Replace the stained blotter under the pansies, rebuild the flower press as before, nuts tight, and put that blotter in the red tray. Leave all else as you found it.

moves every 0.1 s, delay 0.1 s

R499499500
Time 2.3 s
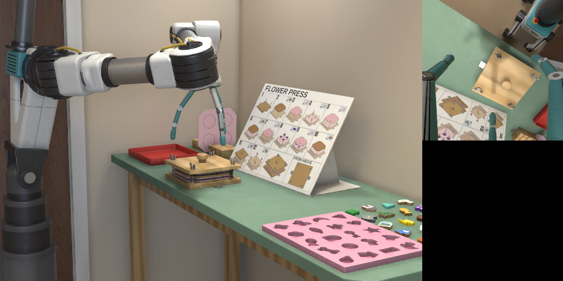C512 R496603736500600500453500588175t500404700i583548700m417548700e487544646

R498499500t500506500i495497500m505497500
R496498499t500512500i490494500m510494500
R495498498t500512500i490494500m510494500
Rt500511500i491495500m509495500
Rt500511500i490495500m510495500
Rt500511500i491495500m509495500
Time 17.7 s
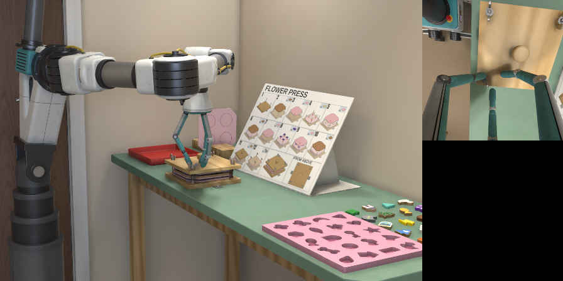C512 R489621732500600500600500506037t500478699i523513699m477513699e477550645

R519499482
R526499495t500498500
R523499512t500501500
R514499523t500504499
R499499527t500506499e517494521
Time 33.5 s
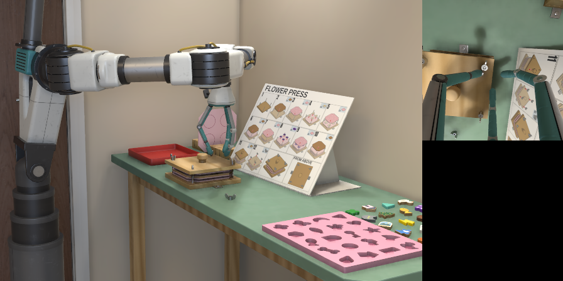C512 R508621771500600500600500507044t500468700i523513699m477513700e496548683

R498499527t500507499
R485498526t500507499
R474499514t500505499
R471499499
R478498483t500497501
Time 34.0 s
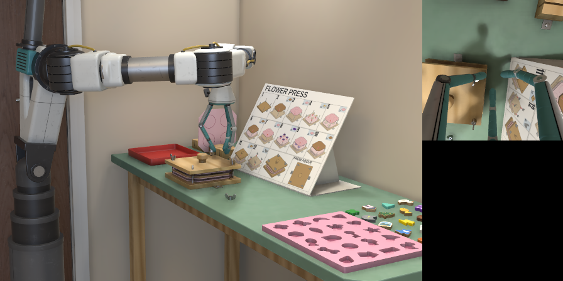C512 R506621779500600500600500507037t500479698i523513699m477513700e498548691

R490498474t500494502
R506499474
R519499481t500495501e496499483
R525499496t500498500
R525499511
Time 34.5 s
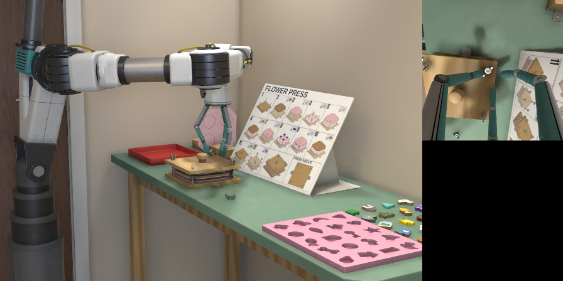C512 R507621771500600500600500507043t500469701i523513699m477513700e496548682

R513499523t500504499
R500499528t500506499
R484499525t500507499
R475499515t500505499
R474499498
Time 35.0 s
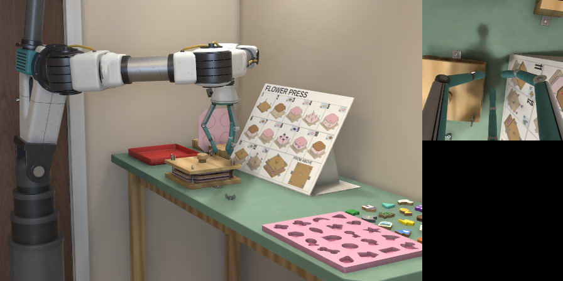C512 R507621779500600500600500507037t500478699i523513699m477513700e498548691

R479498485t500497501
R483498483t500496501
R485499489
R489499496
hold
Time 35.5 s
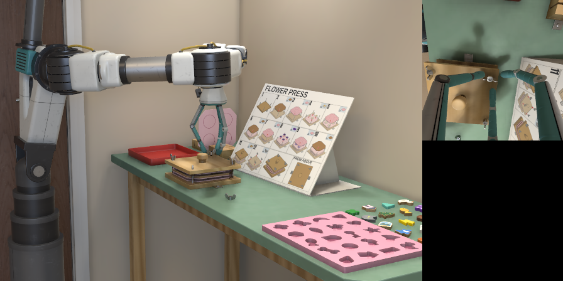C512 R500621775500600500600500507040t500474700i523513699m477513700e497548686

R497499500
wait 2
R498500501500510500500
R498501501500519500500t500503500i498499500m503498500
R498501501500519500500t500505500i496498500m505497500
Rt500505500
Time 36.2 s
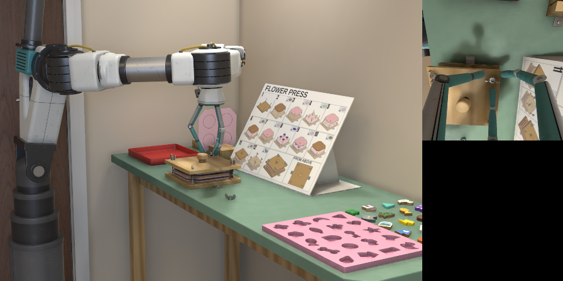C512 R500621774500600500600500498039t500475700i523513699m478513700e497548686

Rt500505500i496498500m505497500
Rt500505500i496498500m505497500
Rt500505500m505497500
Rt500505500i497498500m505497500
Rt500505500i497498500m505497500
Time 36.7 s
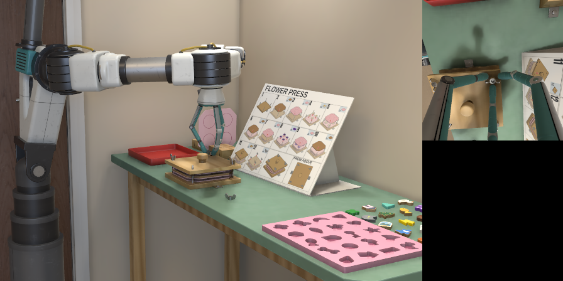C512 R500622775500600500599500489022t500484700i516510699m486508700e497548686

Rt500505500i497498500m505497500
Rt500505500i497498501m501499500
Rt500501500i496498501
Ri496498500
Ri494497499
